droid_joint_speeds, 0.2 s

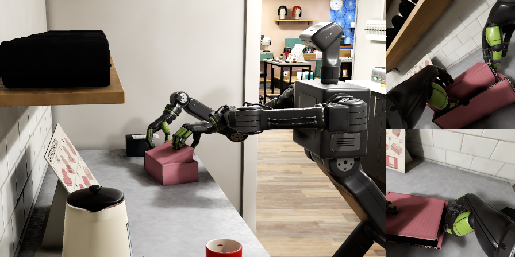R joints 48 35 -17 82 59 -82 24, 596 -258 86, -6 48 -88, 100 1 -6, 26, tips 15 27 125, 21 67 126, 4 68 126, -12 68 121, -28 70 109. L joints 87 -10 -97 84 23 -101 104, 530 -132 105, 49 8 -86, -85 -17 -50, 37, tips 15 -21 124, 22 -73 125, 4 -74 125, -12 -71 121, -27 -71 110. Torso joints 400. Base. Camera 815 1769 576, -17 -97 -20, -99 17 0

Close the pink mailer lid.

[0.00, 0.00, 0.00, 0.01, 0.00, 0.00, 0.00, 0.71, 0.000, 0.000, 0.000, 0.000, 0.000, 0.000, 0.000, 0.000, 0.000, 0.000, 0.000, 0.000, 0.000, 0.000, 0.000, -0.01, -0.01, 0.39, -0.14, 0.44, -0.04, -0.26, 0.60, 0.000, 0.030, 0.005, 0.001, -0.022, 0.001, 0.000, -0.014, 0.001, 0.000, -0.006, 0.001, -0.007, -0.017, 0.000, 0.000, 0.000, 0.000, 0.00]
